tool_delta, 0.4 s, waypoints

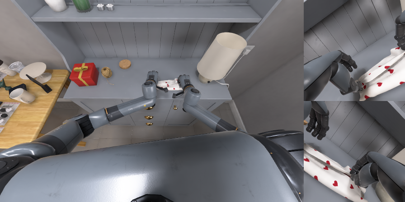R 198 579 455, 1 88 47, 1 -47 88, 0, tips 17 46 121, 24 57 125, 6 55 124, -13 50 121. L 26 570 469, 11 92 39, -1 39 -92, 42, tips 17 -18 123, 26 -76 124, 6 -77 124, -15 -77 121. Base. Camera 1504, 0 88 47, 100 0 0

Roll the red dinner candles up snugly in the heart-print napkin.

R500500500t503520490i499484492m500494497r500500500 L500498500499499500510t500505500i501496500m500496500r500495500 B500500500
